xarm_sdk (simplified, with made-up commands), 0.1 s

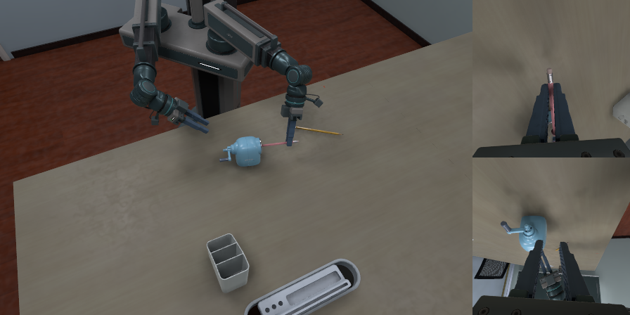R 448 291 126, -33 68 -66, -90 -44 -1, 26. L 348 575 73, 45 14 -88, 75 48 46, 7. Camera 1070 695 958, -53 -24 -81, -42 91 0
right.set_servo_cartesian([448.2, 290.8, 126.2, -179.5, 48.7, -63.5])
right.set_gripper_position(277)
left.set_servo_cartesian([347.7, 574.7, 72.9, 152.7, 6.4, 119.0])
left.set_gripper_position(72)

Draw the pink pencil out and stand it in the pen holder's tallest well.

right.set_servo_cartesian([450.5, 288.1, 128.0, -179.6, 48.9, -63.9])
left.set_servo_cartesian([370.5, 591.2, 91.4, 144.0, 3.3, 118.8])
left.set_gripper_position(0)
